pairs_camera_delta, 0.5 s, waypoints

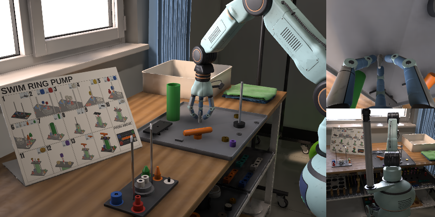R 153 26 1560, -2 93 36, -8 36 -93, 24, tips 0 -20 146, 17 10 146, -18 10 146. Base. Camera 565, 0 -95 -32

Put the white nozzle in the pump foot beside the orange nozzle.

position x=-1 y=+13 z=+6 rotation rx=+0.1 ry=+0.0 rz=+0.1 grip=+1 thumb thumb_x=+0 thumb_y=+1 thumb_z=+0 index index_x=+0 index_y=+0 index_z=+0 middle middle_x=+0 middle_y=+0 middle_z=+0 | base forward=+0 left=+0 turn_left=+0.0
